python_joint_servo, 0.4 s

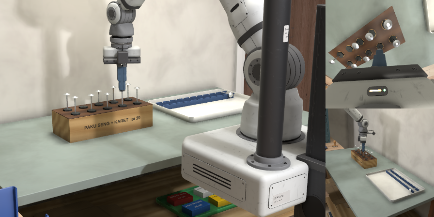R joints -10 32 101 0 47 36, 589 93 139, 1 0 -100, -44 -90 -1, 0. Torso joints 574. Base. Camera -813 948 506, 78 -56 -26, -58 -81 0
arm.servo_j([-0.175, 0.556, 1.765, 0.000, 0.813, 0.631])
arm.gripper.move(0.000)
torso.move(0.574)
base.move(0.000, 0.000, 0.000)

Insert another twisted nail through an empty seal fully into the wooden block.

arm.servo_j([-0.176, 0.606, 1.769, -0.002, 0.776, 0.633])
torso.move(0.573)
